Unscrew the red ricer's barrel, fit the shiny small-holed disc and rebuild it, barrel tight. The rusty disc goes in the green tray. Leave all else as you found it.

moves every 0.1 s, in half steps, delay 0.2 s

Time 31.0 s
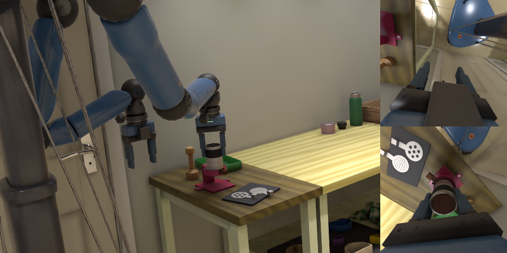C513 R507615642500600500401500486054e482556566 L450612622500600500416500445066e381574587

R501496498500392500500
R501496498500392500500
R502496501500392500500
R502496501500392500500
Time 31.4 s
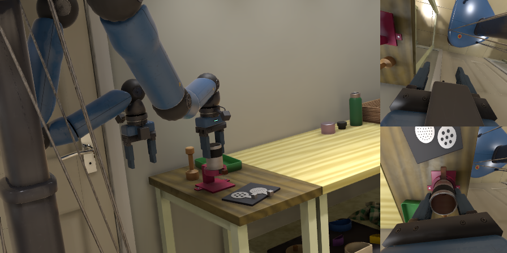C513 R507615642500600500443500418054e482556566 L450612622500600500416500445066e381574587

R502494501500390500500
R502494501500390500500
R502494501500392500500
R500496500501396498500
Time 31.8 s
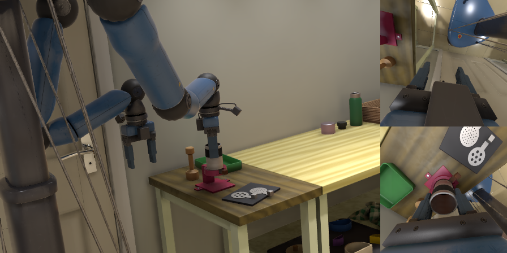C513 R507615642500600500522500402054e482555566 L450612622500600500416500445066e381574587

R498498499501412498500
R499498497500434500500
R501498498500464500500
hold
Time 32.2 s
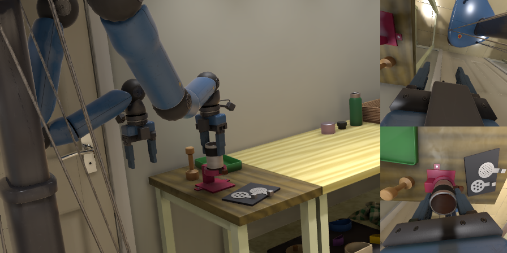C513 R507614642500600500580500440054e482556566 L450612622500600500416500445066e381574587

R498500499
hold
hold
R500494500
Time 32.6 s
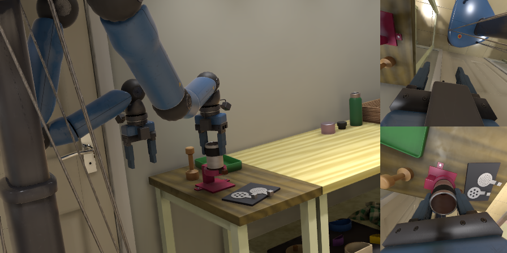C513 R507615642500600500586500449054e482556565 L450612622500600500416500445066e381574587

R501478498
R508462493500502500500
R535466470500510500500
R562480445500520500500 L503498499500500500470
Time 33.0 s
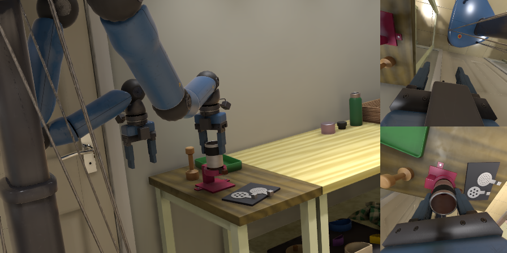C513 R507611642500600501586500449054e482556565 L450612622500600500416500445066e381574587

R579492432499524502500 L520500500
R583498428499524502500 L540504503
R583502428498524499500 L567506508
R582502429498526499500 L589508511
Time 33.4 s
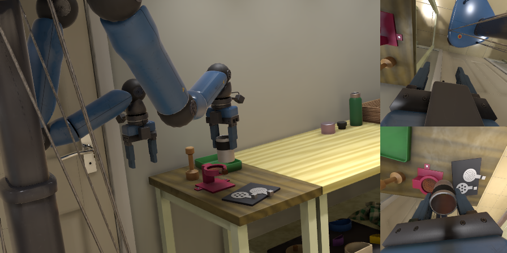C513 R521608630500600501577501437054e487561557 L453612622500600500416500445064e385575590

R582500429498526499500 L599510514
R581500431500524500500 L601510515
R580500429500524500500 L602508513
R581500427501524498500 L600508512
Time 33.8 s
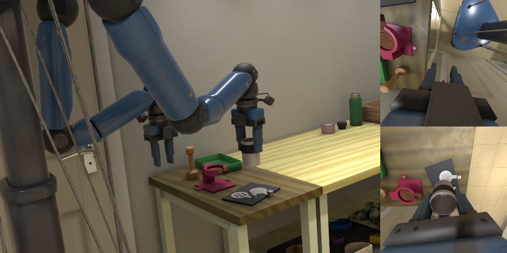C513 R539608614500600500564500423054e494563549 L472615625499600500416499445036e403579599

R581498427501524498500 L600508512
R580498429498524499500 L600508512
R581500431498524499500 L597508513
R581500431500526500500 L593508513
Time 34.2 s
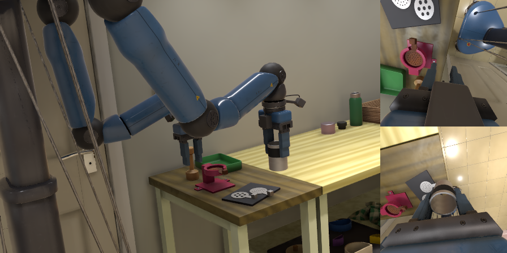C513 R557608598500600501548501412054e501563543 L495617628499600500416499445036e424577606

R579500430500524500500 L570506510501502498500
R576498433500522500500 L546502505
R557498447500518500500 L521500503501500498500
R535496465499512497500 L504498500
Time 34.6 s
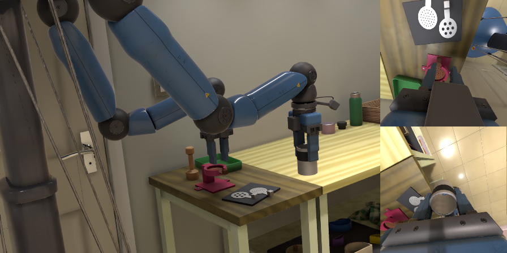C513 R575609582500600500531500405054e510560538 L513619630499600500416499446036e438574609

R516496483499506497500
hold
hold
hold
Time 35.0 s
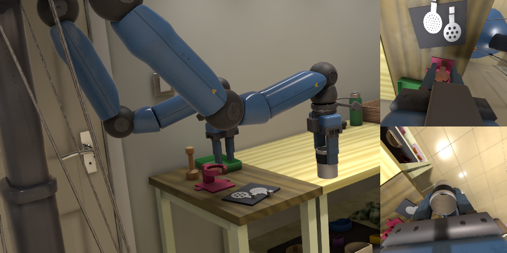C513 R582609576500600500524500403054e513558536 L514618630500600500416500446036e438573609

L500516500
L498530499
L498534499
L500530500
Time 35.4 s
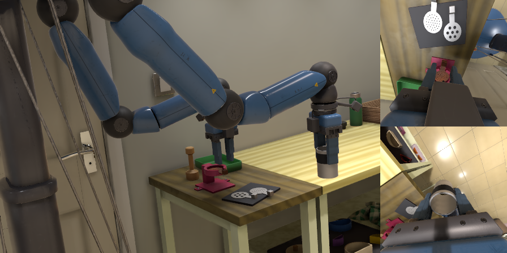C513 R582609576500600500524500403054e513558537 L514621630500600500416500446036e438574609

L497526501
L497522501
L500512500
hold
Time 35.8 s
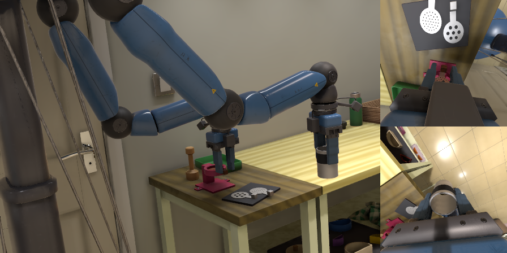C513 R582609576500600500524500403054e513558537 L514627630500600500416500446036e437574609

hold
L498500499500500500464
hold
hold
L500498500
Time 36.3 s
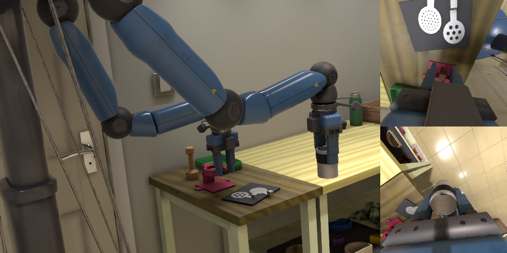C513 R582609576500600500524500403054e513558537 L514629630500600500416500446036e437574609

hold
hold
hold
hold
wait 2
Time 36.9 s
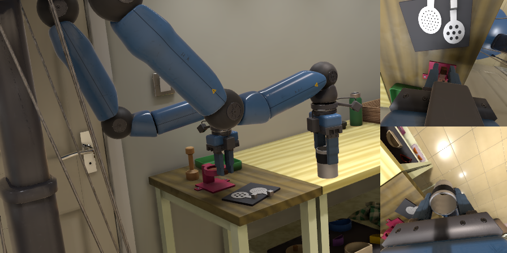C513 R582609576500600500524500403054e513558537 L514628630500600500416500446015e437574609

hold
hold
L498486499
L499472502
L500460515
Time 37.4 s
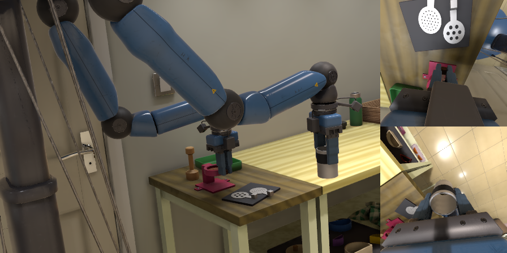C513 R582609576500600500524500403054e513558537 L514627630500600500416500446015e437574609

L499456532500502500500
L501470562500506500500
L499490590500508500500
L500498603500508500500
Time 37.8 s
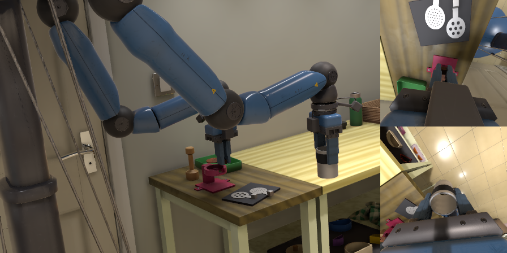C513 R582609576500600500524500403054e513558537 L514620638500600500415500447015e439573612

L499500605502508501500
L500498603502508501500
L499498600501508498500
L499498600501508498500
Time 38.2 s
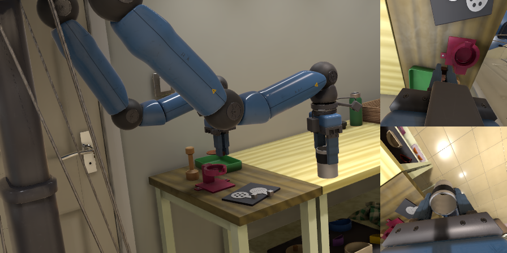C513 R582609576500600500524500403054e513558537 L514620661500600500412499453015e445569622

L500504598502508501500
L499526585502506501500
L499548565503504499500
L500550535
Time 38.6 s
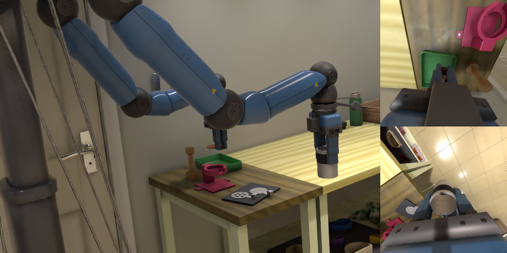C513 R582609576500600500524500403054e513558537 L514622682500600499409499458015e451562634

L500540509
L499522497
L499506497500500500500
hold
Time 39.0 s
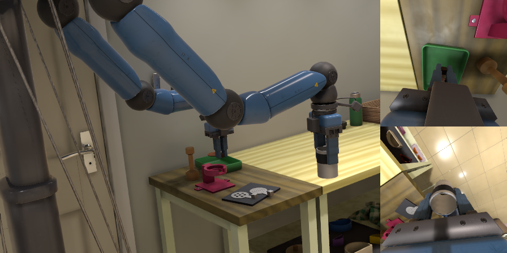C513 R582609576500600500524500403054e513558537 L514631687500600500409500459015e453559637

hold
L498514499
L498530499
L498534499
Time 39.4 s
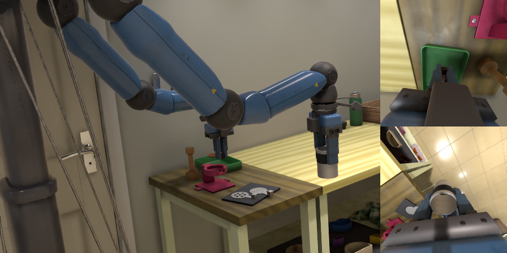C513 R582609576500600500524500403054e513558537 L514633686500600500409500459015e453559637

L498528499
L499522497
L499516497
L498512499
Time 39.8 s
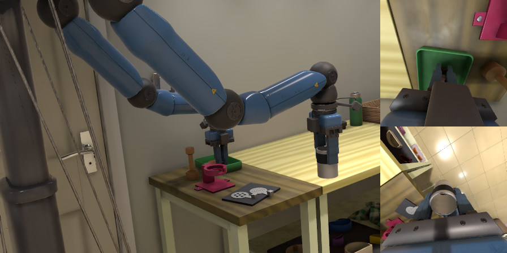C513 R582609576500600500524500403054e513558537 L514640686500600500409500459015e454557638

L498510499
hold
L500500500
hold
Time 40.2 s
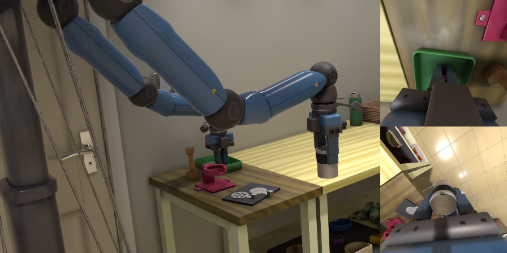C513 R582609576500600500524500403054e513558537 L514642686500600500409500459015e455556639

hold
L500500500500500500522
hold
hold
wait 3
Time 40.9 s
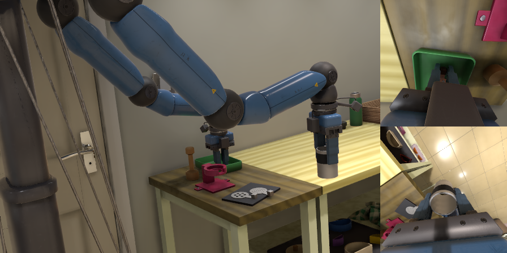C513 R582609576500600500524500403054e513558537 L514642686500600500409500459034e455556639

L498490499
L498472499
L500448500
L500422500500498500500
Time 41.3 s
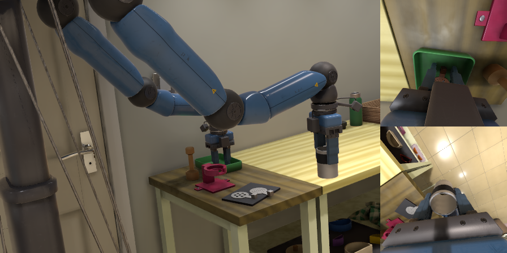C513 R582609576500600500524500403054e513558537 L514639686500600500409500459037e454558638

L505416485500496500500
L514426458500494500500
L525450434499494502500
L533478416499494502500
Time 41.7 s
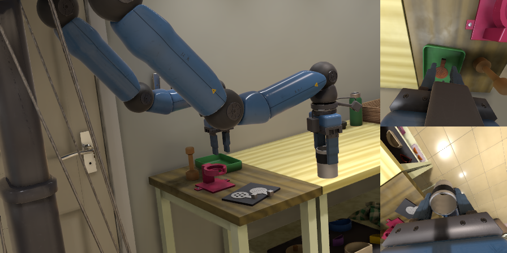C513 R582609576500600500524500403054e513558537 L515622682501600500410501456037e451561634

L537496407500494500500
L537500403500496500500
L536500404500496500500
L537500407498494499500
